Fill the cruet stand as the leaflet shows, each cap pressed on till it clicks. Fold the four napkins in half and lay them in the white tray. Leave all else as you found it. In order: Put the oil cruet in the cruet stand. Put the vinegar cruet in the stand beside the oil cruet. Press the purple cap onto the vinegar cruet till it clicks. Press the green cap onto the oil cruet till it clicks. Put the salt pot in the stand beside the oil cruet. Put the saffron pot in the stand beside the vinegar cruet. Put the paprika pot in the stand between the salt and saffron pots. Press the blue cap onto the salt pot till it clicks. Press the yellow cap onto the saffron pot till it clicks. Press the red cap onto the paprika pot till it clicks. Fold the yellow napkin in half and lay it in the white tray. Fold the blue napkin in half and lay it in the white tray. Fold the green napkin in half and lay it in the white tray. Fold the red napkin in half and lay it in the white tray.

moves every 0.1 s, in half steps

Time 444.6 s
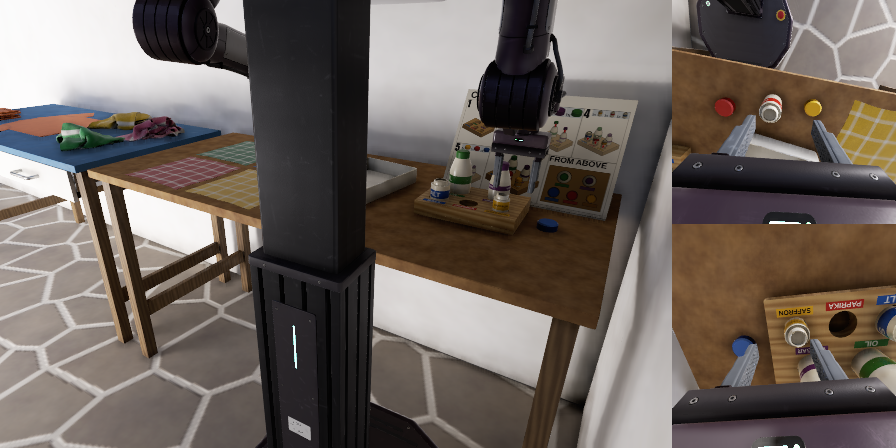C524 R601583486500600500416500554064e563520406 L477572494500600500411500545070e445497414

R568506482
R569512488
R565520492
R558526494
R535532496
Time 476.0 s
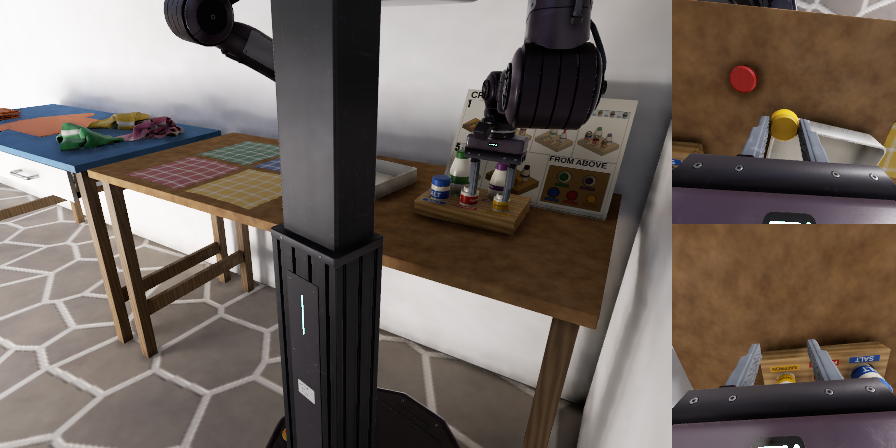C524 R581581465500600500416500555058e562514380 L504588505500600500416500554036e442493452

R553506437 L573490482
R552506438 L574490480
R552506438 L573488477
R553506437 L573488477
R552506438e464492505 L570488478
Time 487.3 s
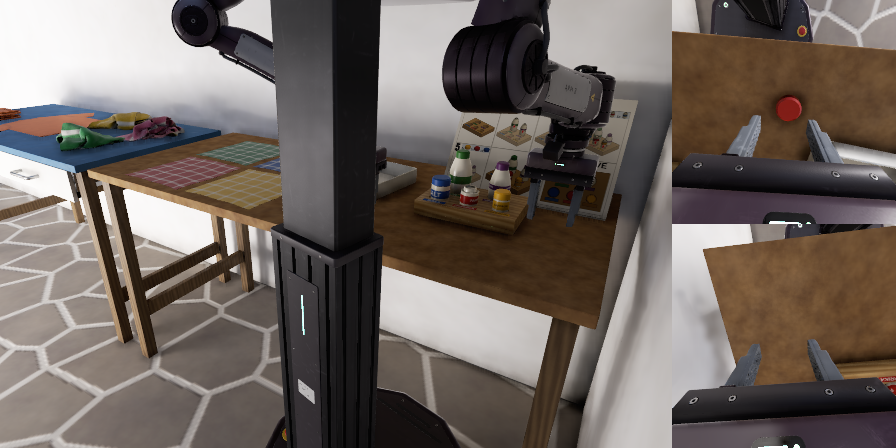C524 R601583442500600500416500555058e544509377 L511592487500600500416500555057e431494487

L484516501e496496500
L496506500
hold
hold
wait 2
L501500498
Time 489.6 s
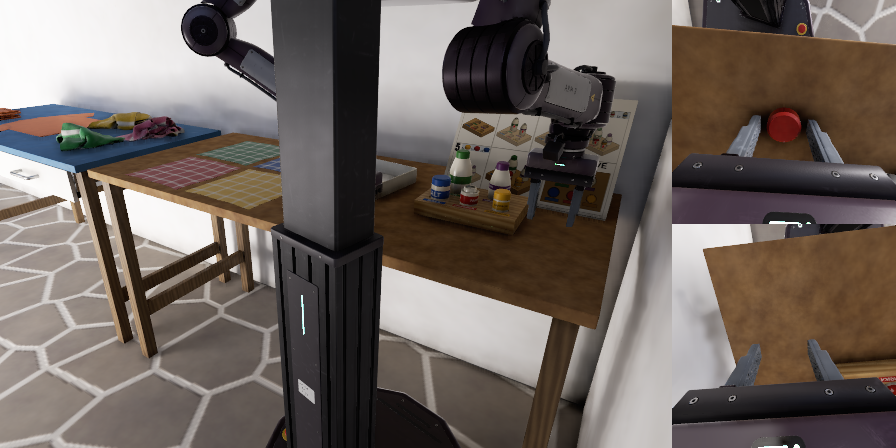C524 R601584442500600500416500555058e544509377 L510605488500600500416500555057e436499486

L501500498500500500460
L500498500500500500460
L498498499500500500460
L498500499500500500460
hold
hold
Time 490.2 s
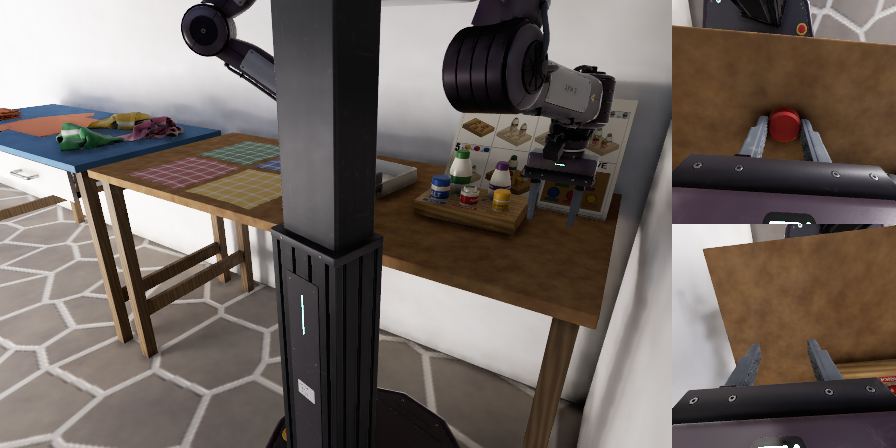C524 R601584442500600500416500555058e544509377 L510605488500600500416500555039e436499486

hold
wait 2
L503482499
L507462499
L516442499
L525432499
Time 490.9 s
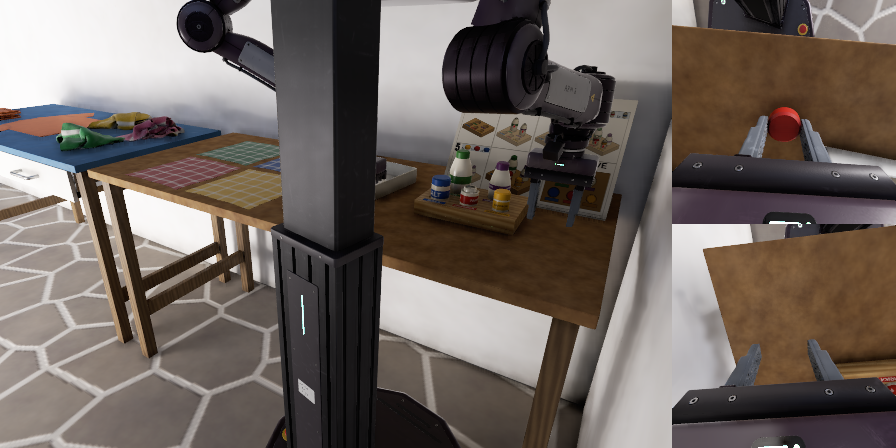C524 R601584442500600500416500555058e544509377 L513595488500600500416500555039e434497486

L546444498
L568464497
L580478496
L582486495
L580488494
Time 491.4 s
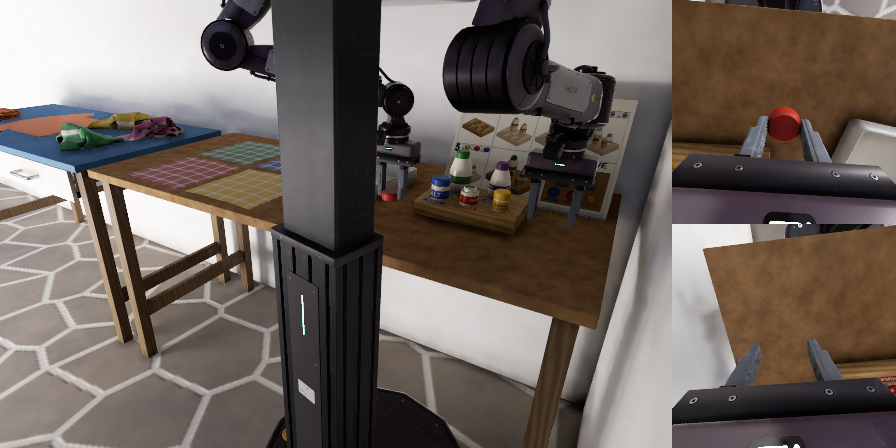C524 R601584442500600500416500555058e544509377 L533587487500600500416500555039e444506487

L580486494
L580486494
L580488494
L580488494
L580486496
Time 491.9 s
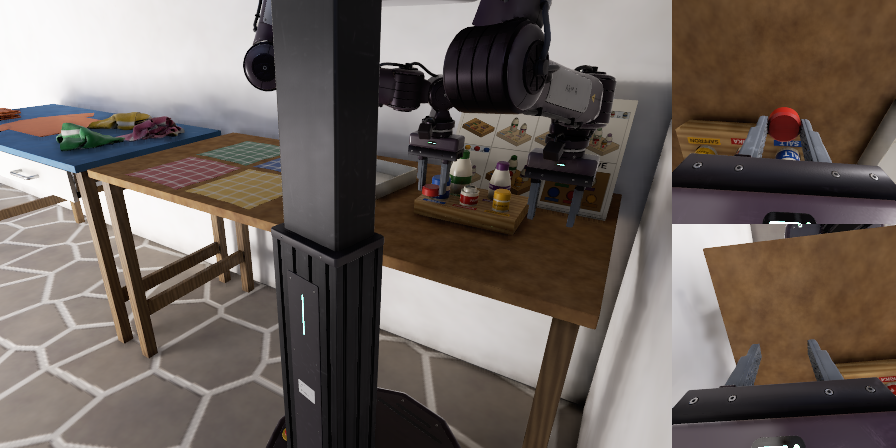C524 R601584442500600500416500555058e544509377 L553584486499600500416499555039e464516488

L575488505
L571490514
L559494526
L547496536
L543498540
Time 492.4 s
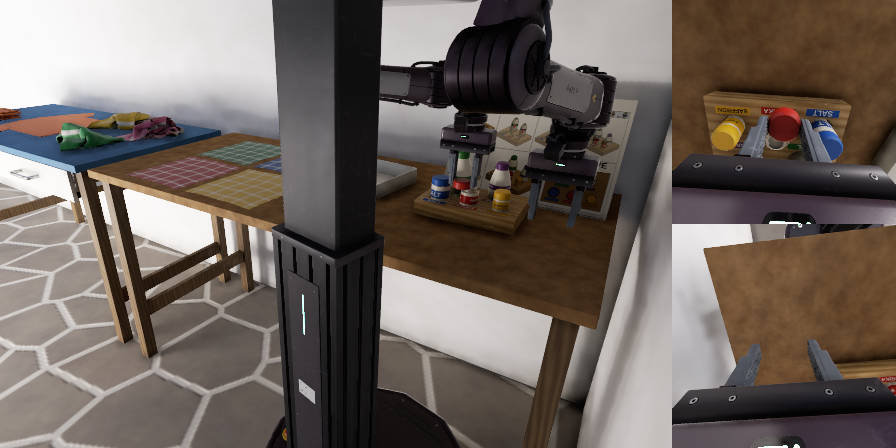C524 R601584442500600500416500555058e544509377 L573582493499600500416499555039e482520487

L540500541
L529504532
L517508519
L507510508
L499506502
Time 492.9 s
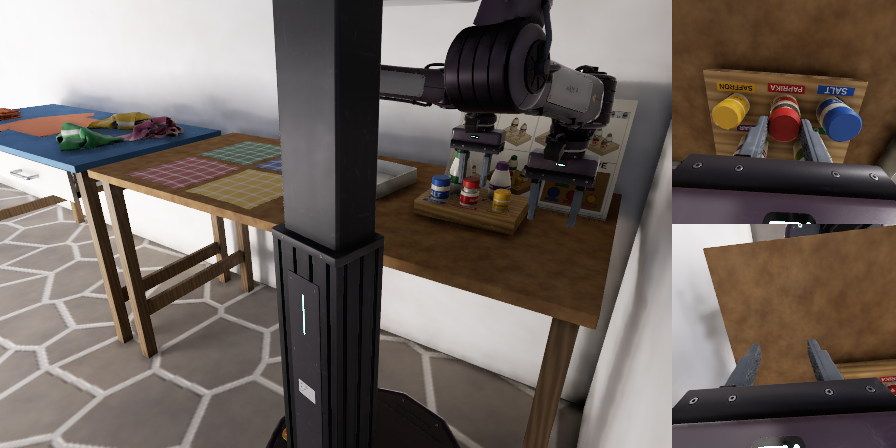C524 R601584442500600500416500555058e544509377 L580584499500600500416500555039e490520488

L496504500
hold
hold
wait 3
L496498500
hold
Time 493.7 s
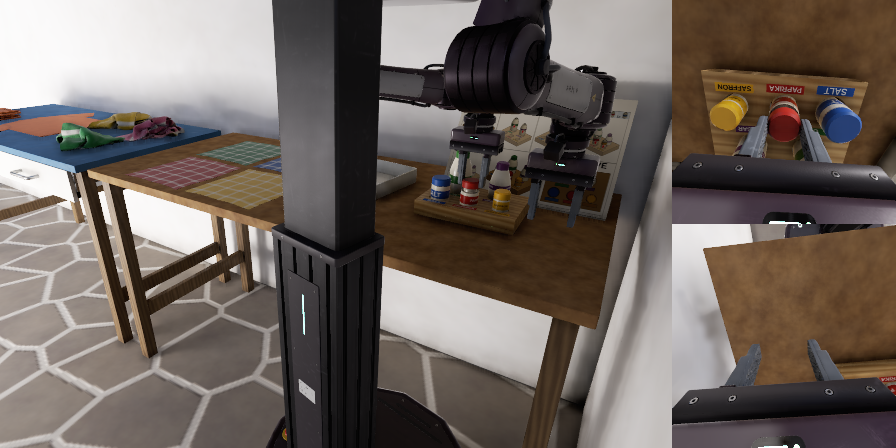C524 R601584442500600500416500555058e544509377 L579585499500600500416500555039e490520488

hold
hold
L498502499
L498504499
L498506499
L498508499
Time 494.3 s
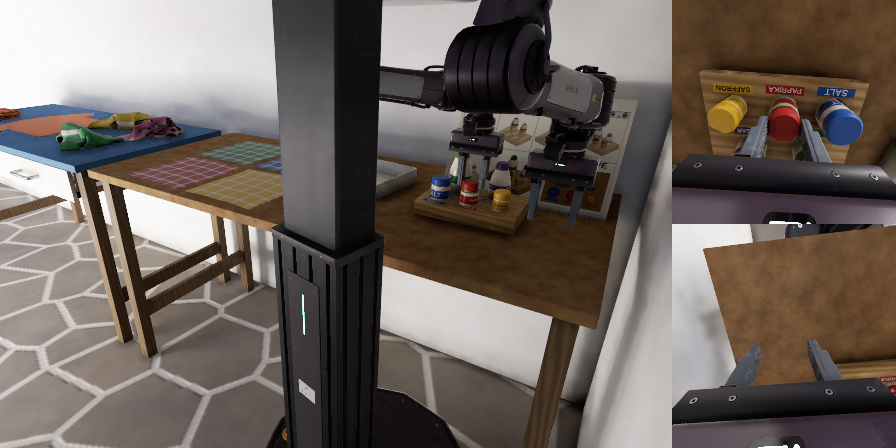C524 R601584442500600500416500555058e544509377 L579586499500600500416500555039e490520488

L498508499
L498508499
L497508501
L497512501
L497516501
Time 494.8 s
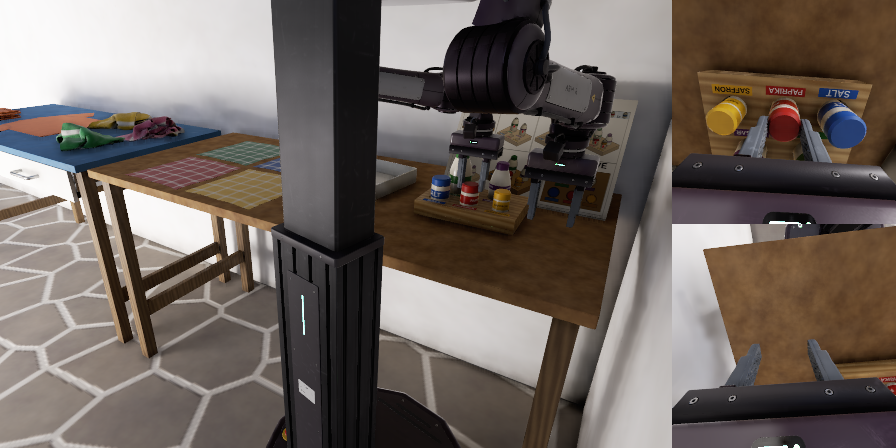C524 R601584441500600500416500555058e544509377 L579587499500600500417500555039e490520488

L497518501
hold
hold
L495518502500498500500
hold
hold
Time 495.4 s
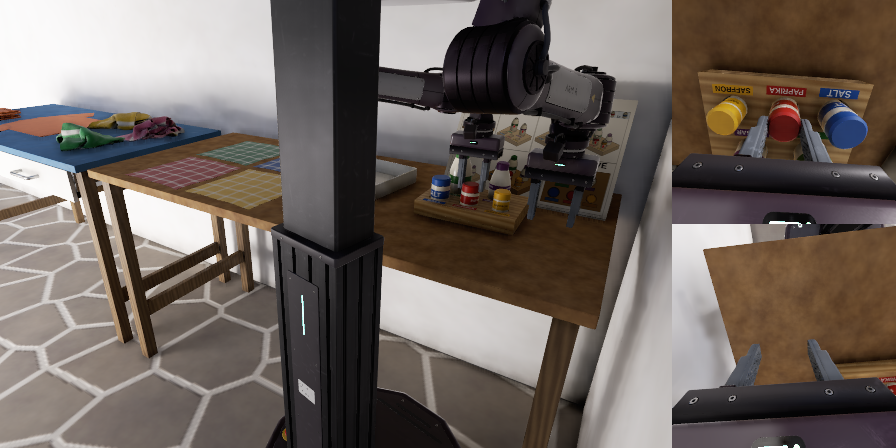C524 R601584441500600500416500555058e544509377 L579587499500600500416500555039e491520488

L495512502
L496504500
L496500500
L496496500
L496492500
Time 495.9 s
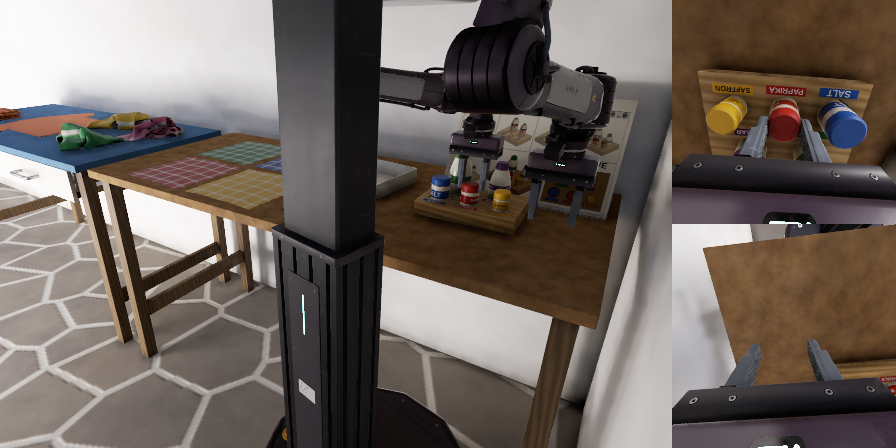C524 R601584442500600500416500555058e544509377 L579587499500600500416500554039e490520488

L496490498
hold
hold
hold
L499502502
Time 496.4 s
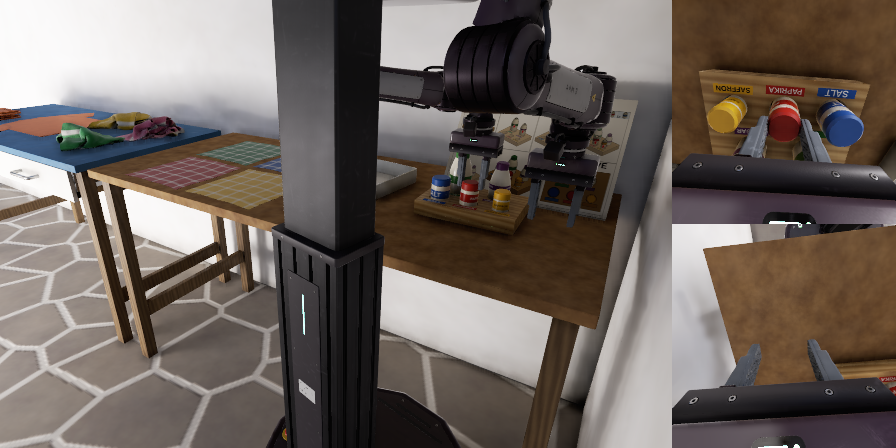C524 R601584442500600500416500555058e544509377 L579586499500600500416500554039e490520488

L499506502
L498506499
L498506499
hold
hold
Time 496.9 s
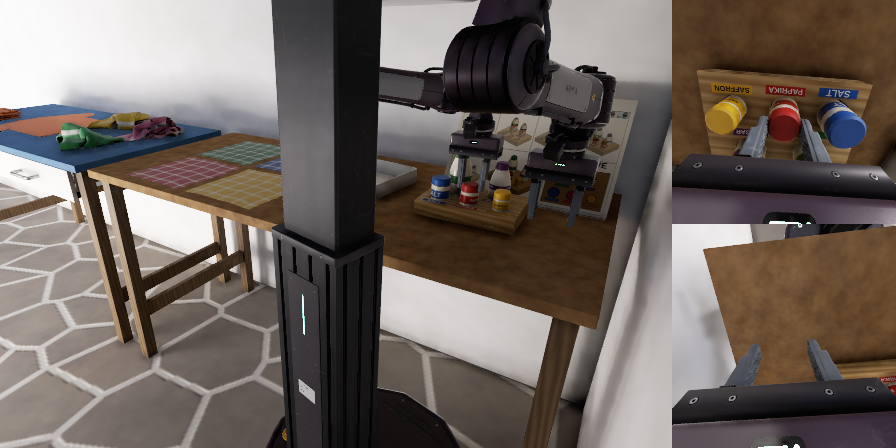C524 R601584442500600500416500555058e544509377 L579587499500600500416500554039e490520488

hold
L498504499500500500515
hold
hold
hold
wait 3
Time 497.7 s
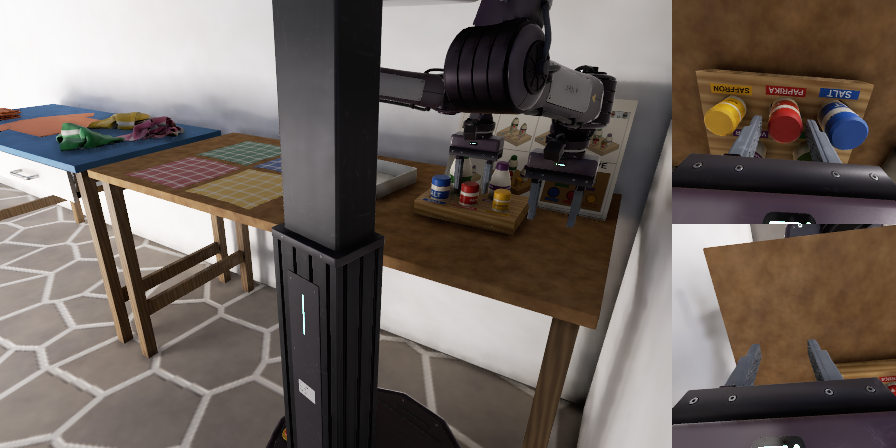C524 R601584442500600500416500555058e544509377 L579588499500600500416500554054e490520488

hold
hold
L497498501
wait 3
L493484492
L485468484
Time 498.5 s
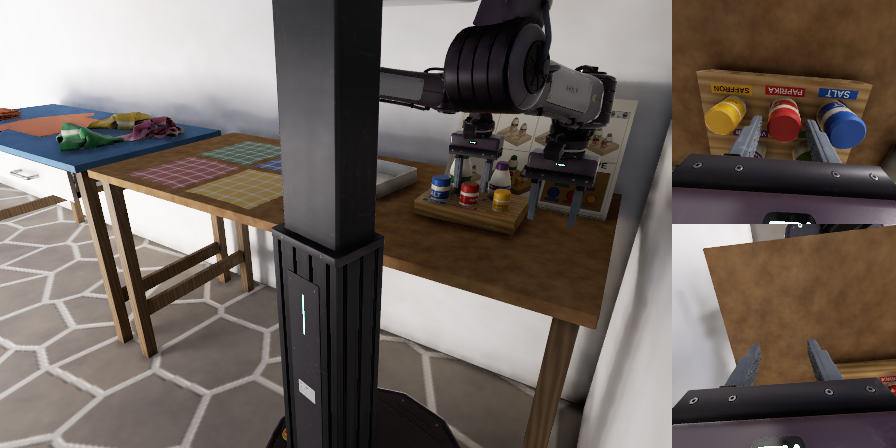C524 R601584442500600500416500555058e544509377 L579587499500600500416500554054e489520488

L467462475
L450464469
L433476468
L426486469
L424490470
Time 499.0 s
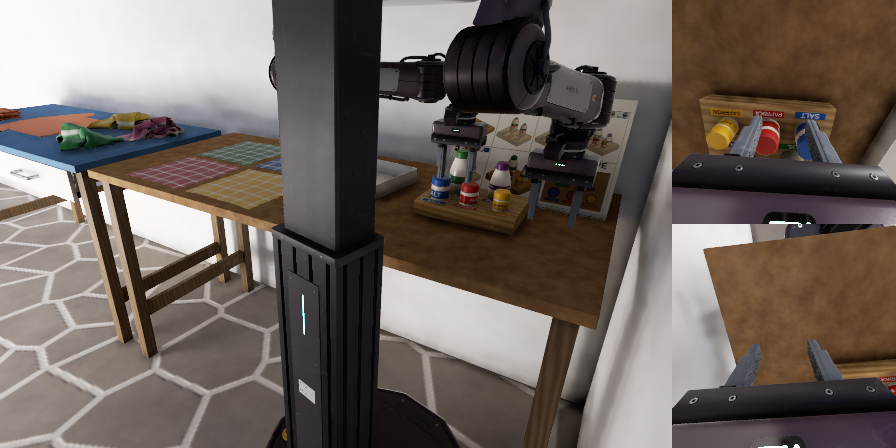C524 R601584442500600500416500555058e544509377 L565579490500600500416500554054e474519487

L425492477
L423494494
L421494511
L423496521
L424496528
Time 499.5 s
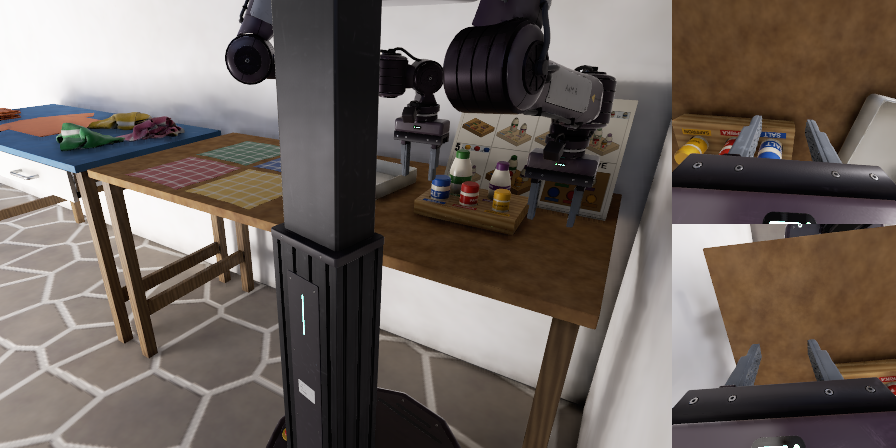C524 R601584442500600500416500555058e544509378 L543577490500600500416500554054e454512486

L425496531
L428498530
L441498525
L458498518
L478498509
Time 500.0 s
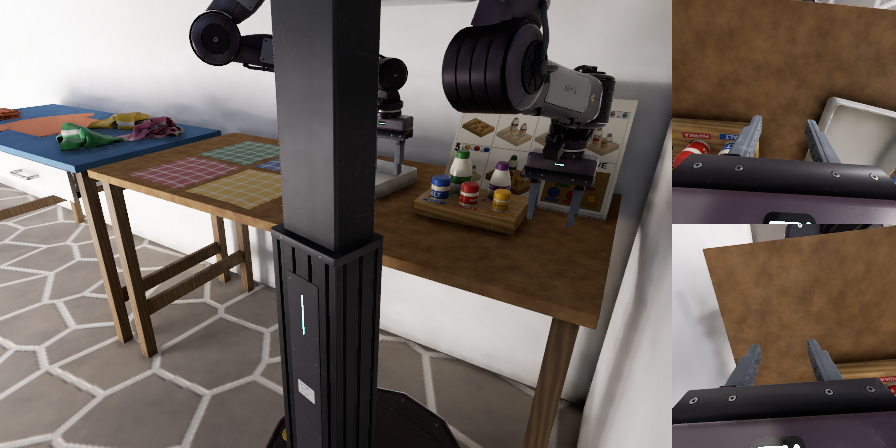C524 R601584442500600500416500555058e544509377 L526576498500600500416500554054e441502474

hold
L500500500
hold
L498500499
hold
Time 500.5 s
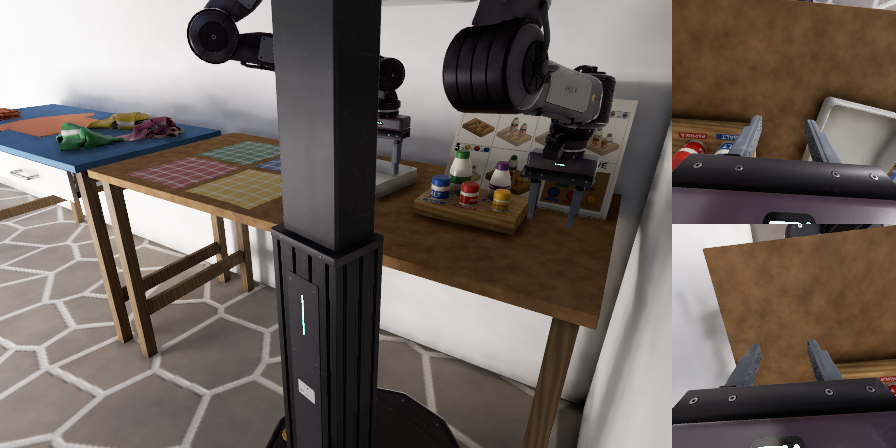C524 R601584442500600500416500555058e544509377 L526576498500600500416500554054e441502474

E507501
E527503
E556507
E588511
E616515
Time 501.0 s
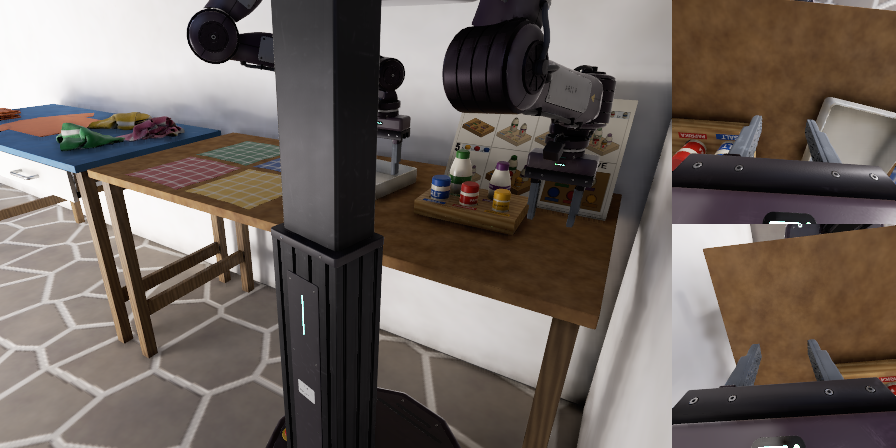C524 R601584442500600500416500555058e544509377 L526576498500600500416500554054e441502474

E637518
E647519
E647519
E637517
E616515
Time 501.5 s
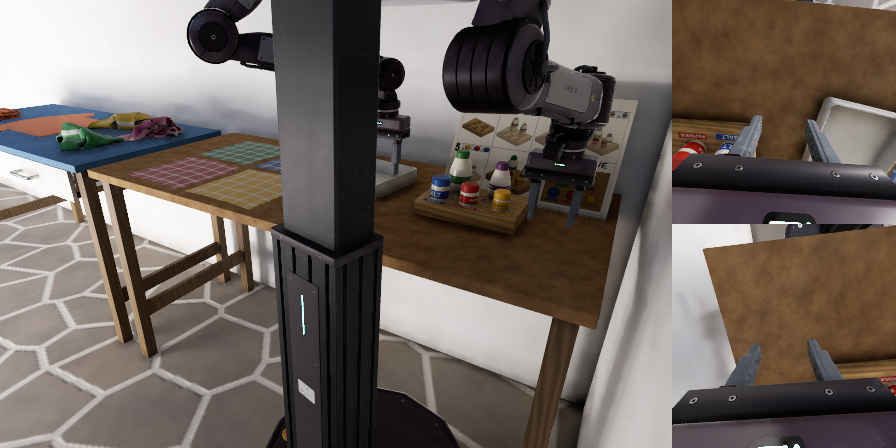C524 R601584442500600500416500555058e544509377 L525576498500600500416500554054e441502474

E587511
E552506
hold
hold
hold
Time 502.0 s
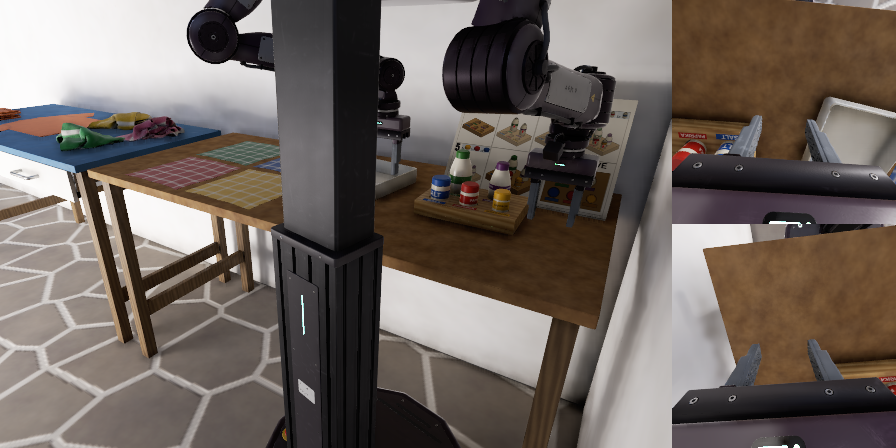C524 R601584442500600500416500555058e544509377 L526576498500600500416500554054e441502474

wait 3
E499501
E485501
E458500
E424500
E394500
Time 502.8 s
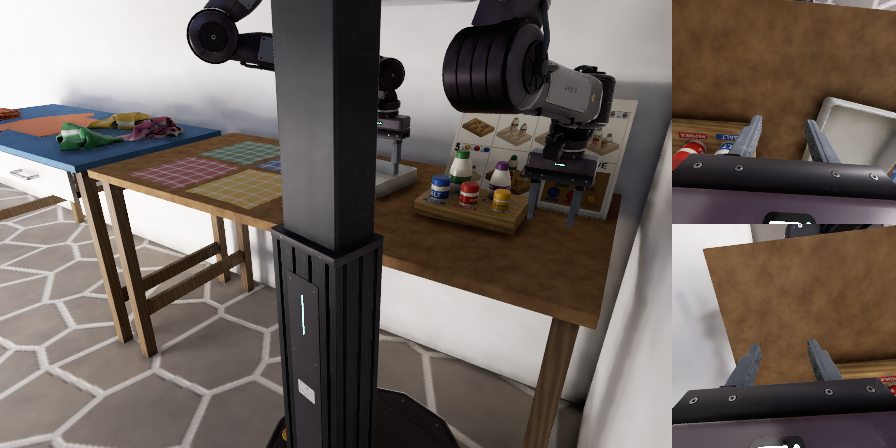C524 R601584442500600500416500555058e544509377 L525576498500600500416500554054e441502474

E374500
E367500
E376500
E398500
E432500
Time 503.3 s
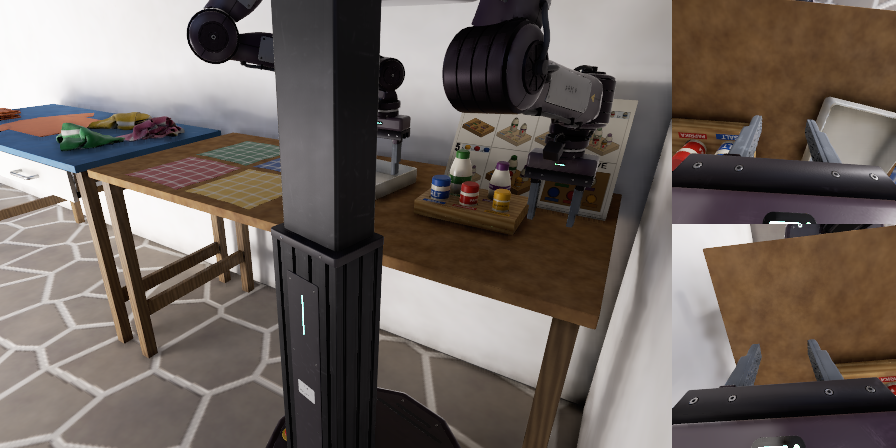C524 R601584442500600500416500555058e544509377 L526576498500600500416500554054e441502474

hold
hold
hold
hold
hold
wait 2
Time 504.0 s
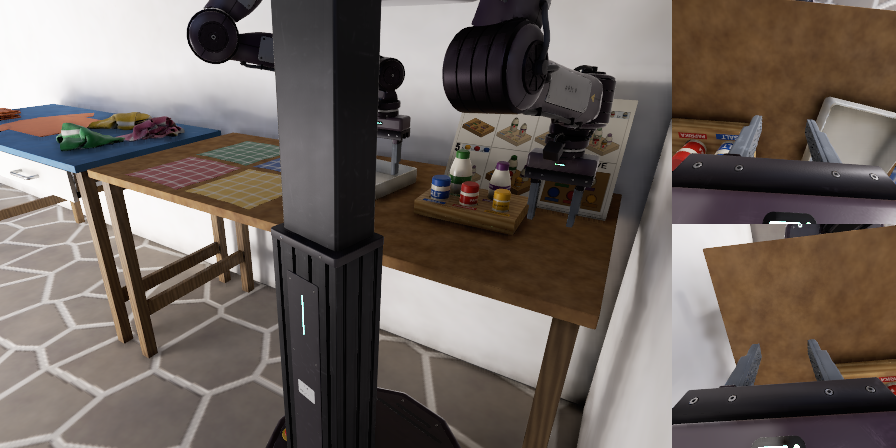C524 R601584442500600500416500555058e544509377 L526576498500600500416500554054e441502474

B500502500
B498507501
B496513503
B495520505
B493527506
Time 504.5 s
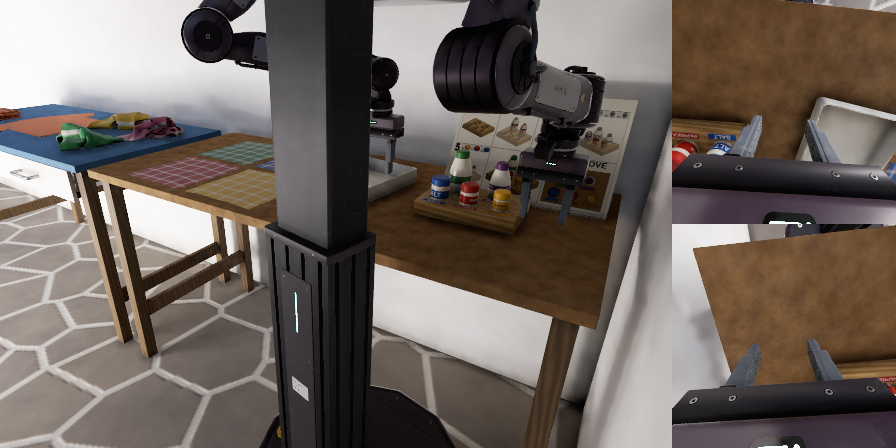C524 R597584445500600500416500554058e540509380 L521576501500600500416499554054e435502476

B491533506
B490538507
B489543509
B488548510
B486553511
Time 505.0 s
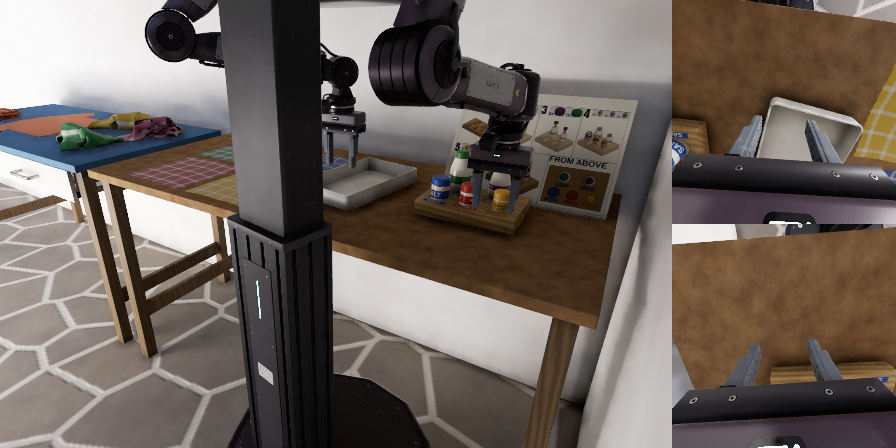C524 R576584459500600500414500551058e522509393 L498576512500600500414500551054e414502485

B485556512
B484559512
B484561512
B484562513
B483563514
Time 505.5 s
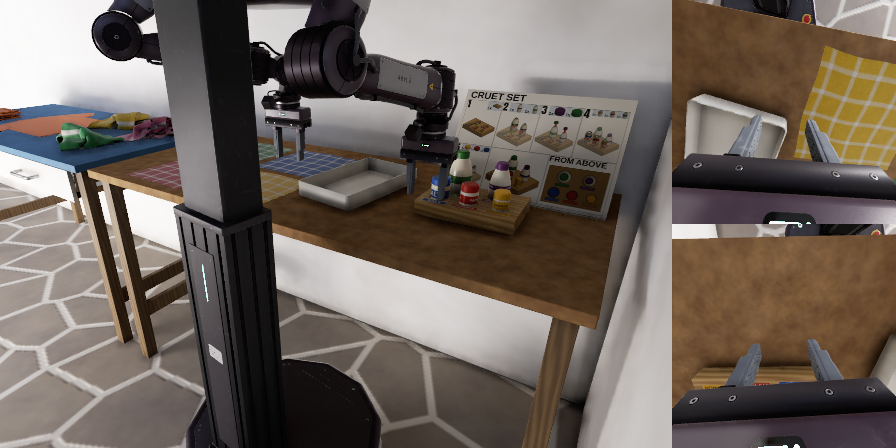C524 R544584479500600500412500547058e494509410 L464576528500600500412500547054e382502497

B483564513
B483564513
B483562513
B484560513
B485558512
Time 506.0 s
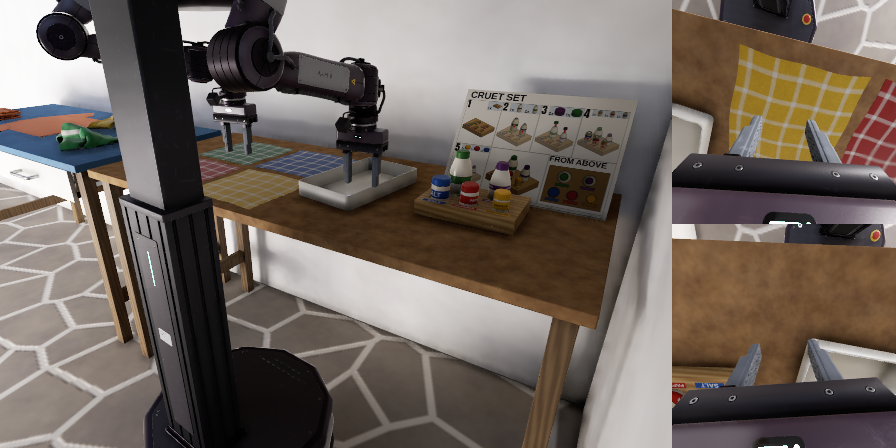C524 R510583498500600500409500543058e463509426 L427576543500600500409500542054e347502508

B486554511
B487550510
B488547510
B489542509
B490536507
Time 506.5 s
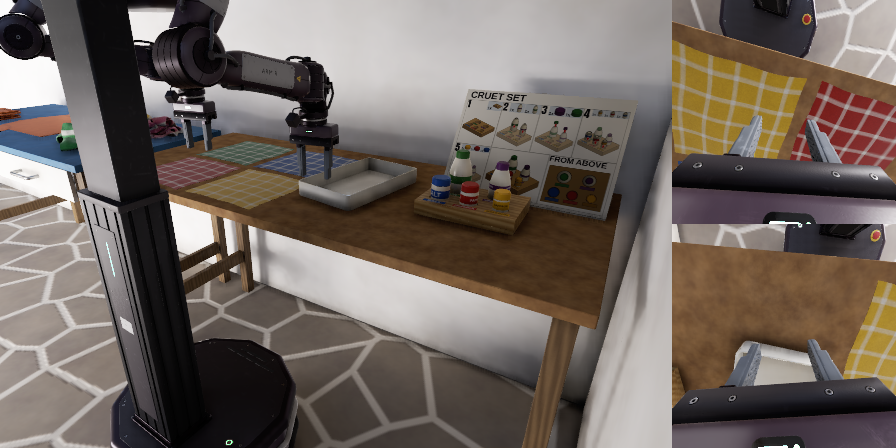C524 R483583512500600500408500539058e439509438 L398576554500600500408500539054e320502515

B492530506
B494524505
B496518504
B497511502
hold
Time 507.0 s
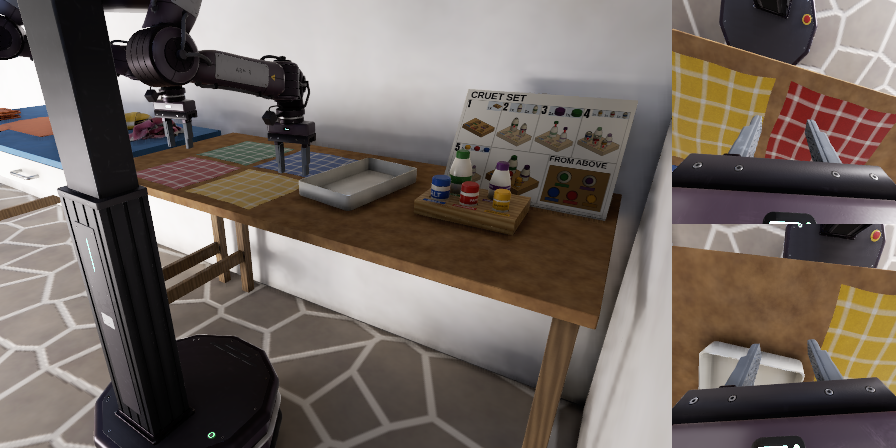C524 R470583517500600500407500537058e428509443 L385576558500600500407500537054e307502518

hold
hold
hold
hold
hold
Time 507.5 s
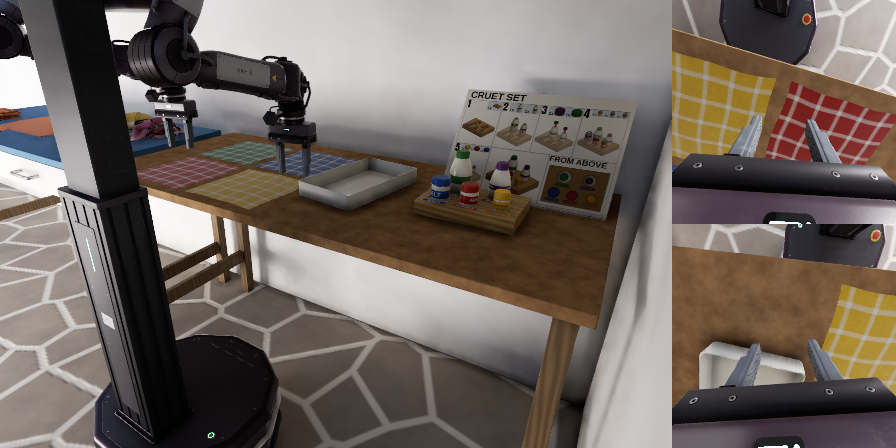C524 R471584517500600500407500537058e428509443 L386576558500600500407500537054e307502518

R495498503500494500488 L501502502500508500492
R494500506500488500500 L507502503500516500500
R493504512500480500500 L513506506500524500500
R491506515500474500500 L517508508500532500500
R489506517500474500500 L518510510500534500500
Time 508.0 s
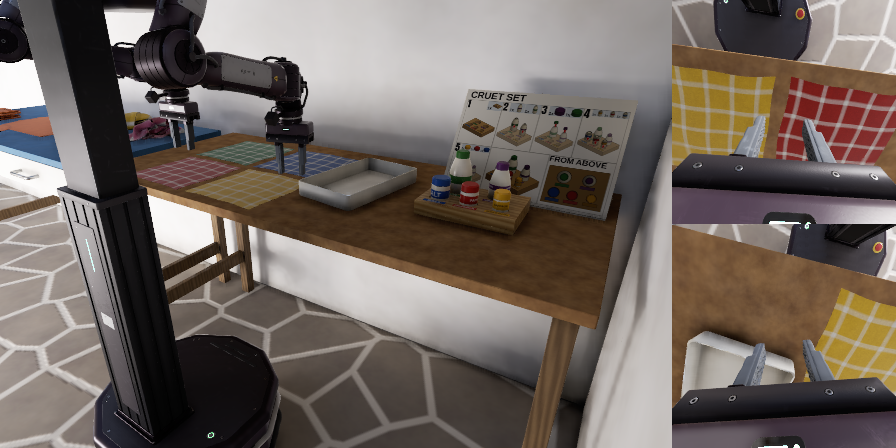C524 R469584520500600500403500523046e431510443 L388577559500600500415500553046e310504519

R488504518500474500500 L518510510500534500500
R488504518500472500500 L517510508500536500500
R488506518500472500500 L516510506500536500500
R487506516500474500500 L516510506500534500500
R488504518500474500500 L517510508500534500500
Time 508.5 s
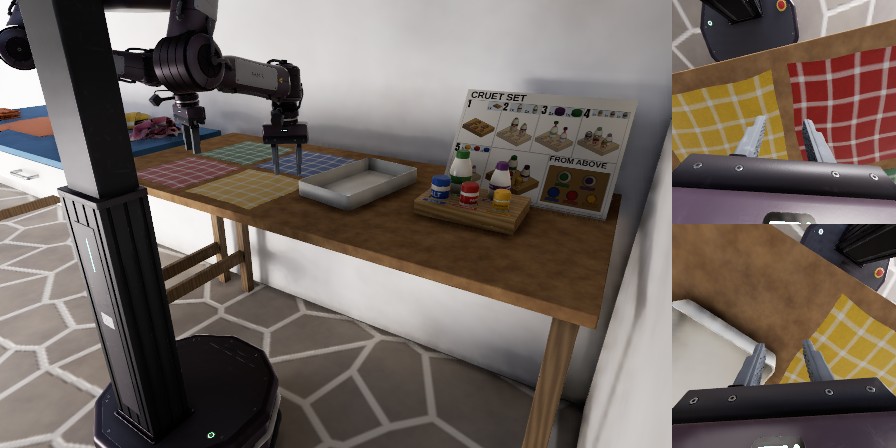C524 R466586525500600499400500498046e438512445 L393581562500600500438500579046e315508523

R489506517500472500500 L515510509500534500500
R489506517501472502500 L515510509499534498500
R487504516501474502500 L517512508499534498500
R487504516500474500500 L517510508500534500500
R488504518500474500500 L514510507500534500500
